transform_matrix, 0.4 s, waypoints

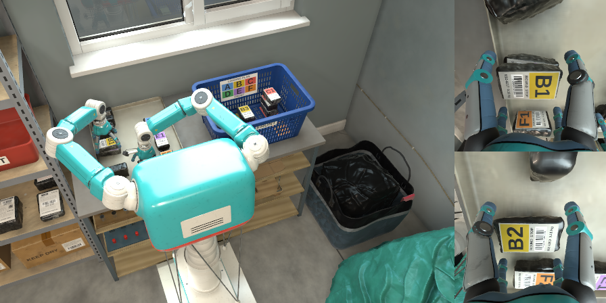R 374 129 50, 1 10 -100, 72 -70 -6, 126, tips 0 -73 123, 73 0 123, 0 73 123, -73 0 123. L 558 273 87, -1 0 -100, 70 -71 -1, 126, tips 0 73 123, 72 0 123, 0 -73 123, -73 0 123. Base. Camera -848 212 1447, 62 -25 -75, -37 -93 0
right matrix: 0.699 0.715 0.007 0.374 0.712 -0.696 0.095 0.129 0.073 -0.061 -0.995 0.050; gripper: 0.126; thumb: 0.000 -0.073 0.123; index: 0.073 0.000 0.123; middle: 0.000 0.073 0.123; ring: -0.073 0.000 0.123
left matrix: 0.714 0.700 -0.007 0.558 0.700 -0.714 0.002 0.273 -0.004 -0.006 -1.000 0.087; gripper: 0.126; thumb: 0.000 0.073 0.123; index: 0.072 0.000 0.123; middle: 0.000 -0.073 0.123; ring: -0.073 0.000 0.123
base: 0.000 0.000 0.000

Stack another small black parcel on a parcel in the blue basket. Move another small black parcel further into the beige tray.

right matrix: 0.699 0.715 0.009 0.373 0.711 -0.696 0.096 0.128 0.075 -0.061 -0.995 0.031; index: 0.072 0.000 0.124; ring: -0.073 0.000 0.124
left matrix: 0.713 0.701 -0.003 0.558 0.701 -0.713 0.004 0.273 0.001 -0.005 -1.000 0.068; index: 0.072 0.000 0.124; middle: 0.000 -0.073 0.124
